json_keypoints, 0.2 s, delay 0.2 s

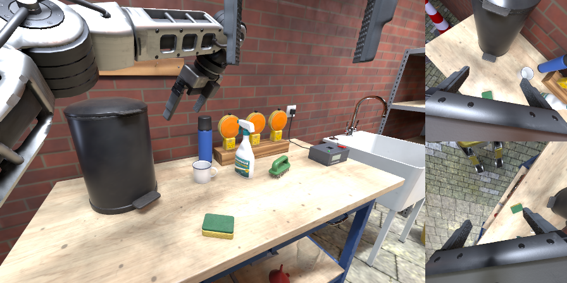R 341 28 478, 0 0 -100, 0 100 0, 110. L 542 271 370, 10 58 -81, 98 -17 0, 110. Camera 127 33 454, 88 33 -34, 35 -94 0
{"right": {"points": [340.6, 27.8, 598.4, 340.5, -37.0, 478.3, 340.7, 93.0, 478.5]}, "left": {"points": [529.7, 201.4, 466.8, 605.8, 259.4, 369.5, 477.8, 282.1, 369.8]}}

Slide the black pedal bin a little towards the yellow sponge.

{"right": {"points": [340.3, 28.0, 559.7, 340.3, -36.8, 439.6, 340.4, 93.2, 439.8]}, "left": {"points": [529.5, 201.4, 428.8, 605.7, 259.4, 331.6, 477.6, 282.0, 331.7]}}
